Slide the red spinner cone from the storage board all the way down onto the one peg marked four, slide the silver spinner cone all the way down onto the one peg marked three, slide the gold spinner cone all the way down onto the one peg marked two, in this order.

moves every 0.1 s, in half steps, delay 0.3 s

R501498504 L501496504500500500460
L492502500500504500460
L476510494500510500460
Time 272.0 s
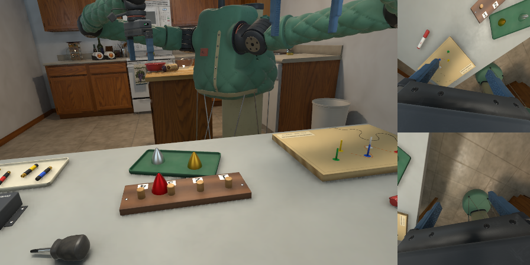C520 R445511486500600500429500571110e366470584 L552496391500600500429500571110e654478455

R499496502 L453520485500514500460e463468477
L430532479500518500469e446456468
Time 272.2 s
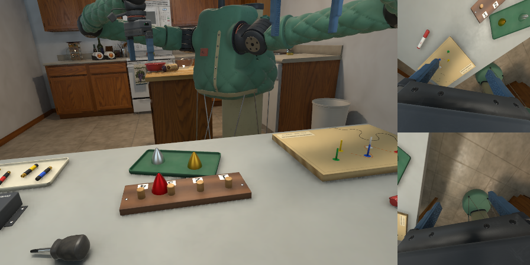C520 R445511486500600500429500571110e366470584 L552496391500600500429500571108e654478455

L416544472500520500500e433446464
L410546470498522501500e425440464
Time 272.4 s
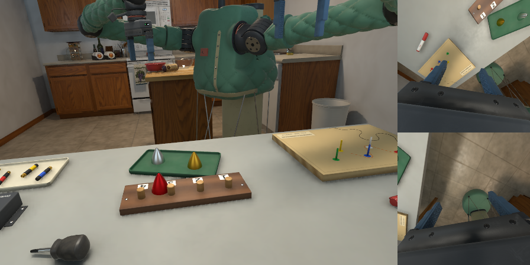C520 R445511486500600500429500571110e366470584 L548498389500600500433500574065e653477455

L410544470498524501500
L410544470498526501500
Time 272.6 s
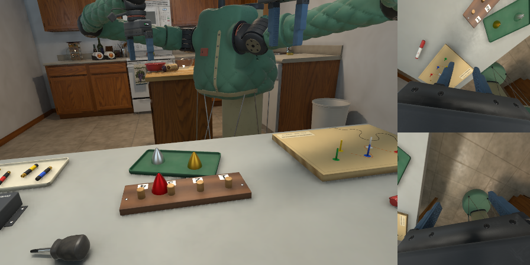C520 R445511486500600500429500571110e366470584 L540502386500600501438500578045e648473452

L410548470499528502500
L410552470499528502500e401468462
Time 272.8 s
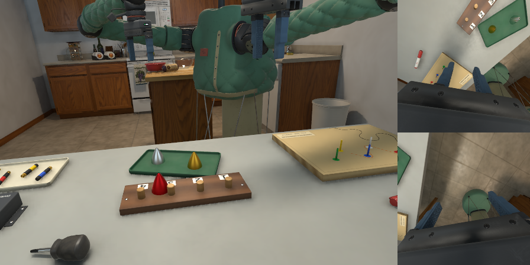C520 R445511486500600500429500571110e366470584 L530508383501600500445500583045e641467448

L411556469499528502500
L411556469498528501500
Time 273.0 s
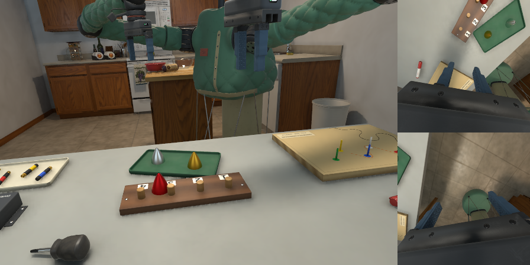C520 R445510486500600500429500571110e366470584 L521513379501600500453500588045e632462444

L416562470498528501500
L418564472499528502500e392506466
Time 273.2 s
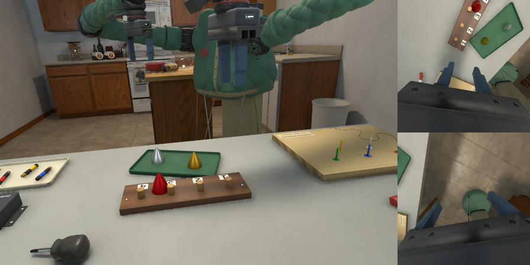C520 R445510486500600500429500571110e366470584 L511519376500600500462500593045e623459441

L425568474499526502500e395512469
L425570474498524501500e394520472
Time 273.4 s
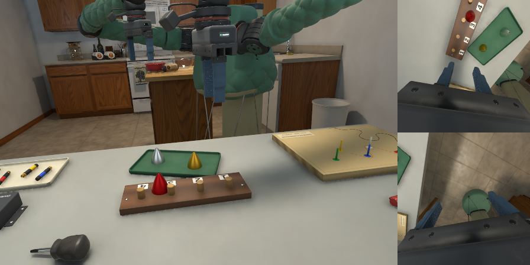C520 R445511486500600500429500571110e366470584 L502526372501600500472500596045e614458437

L432568476498524501500e404542471
L446560481498522501500e423556474
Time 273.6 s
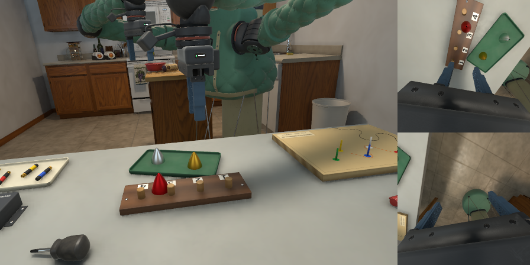C520 R445511486500600500429500571110e366470584 L493534369500600501482499598045e604458434

L459548486499518502500
L471532491499516502500
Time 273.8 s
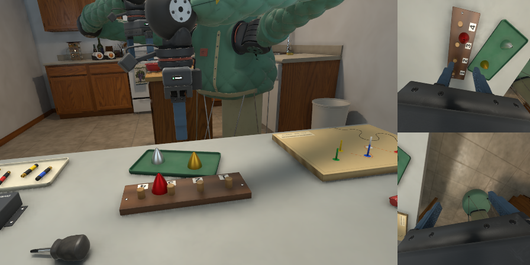C520 R445510486500600500429500571110e366470584 L485542366501600500491500600045e594459432

L483516496498512501500
hold
